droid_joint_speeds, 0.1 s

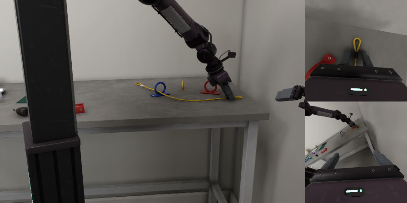R joints -1 70 -42 84 -27 52 -136, 377 -281 192, 28 90 -34, 82 -40 -40, 110. L joints 41 20 -43 15 -28 -5 -145, 629 337 15, 49 -11 -87, -23 -97 0, 36. Torso joints 945. Base. Camera -165 -763 421, 36 88 -31, 92 -38 -1

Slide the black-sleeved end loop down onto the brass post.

[0.00, 0.00, 0.00, 0.00, 0.00, 0.00, 0.00, 0.00, 0.00, 0.00, 0.00, -0.01, 0.00, 0.01, 0.00, 1.00, 0.000, 0.000, 0.000, 0.00]
